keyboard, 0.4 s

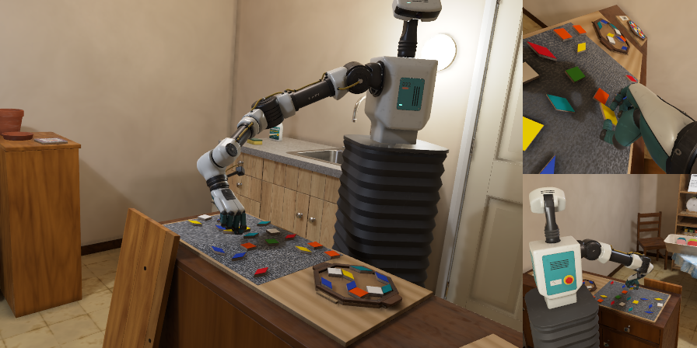R -57 449 1192, -1 100 0, 66 1 -75, 10, tips 18 29 107, 18 63 108, 6 44 67, -9 40 60, -21 40 54. Base. Camera 496, 1 21 98, 100 -7 0

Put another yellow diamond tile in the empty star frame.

> d87 r2 s51 x10 thumb 0 0 -1 middle 0 1 -4 ring 0 1 -3 little 0 1 -2
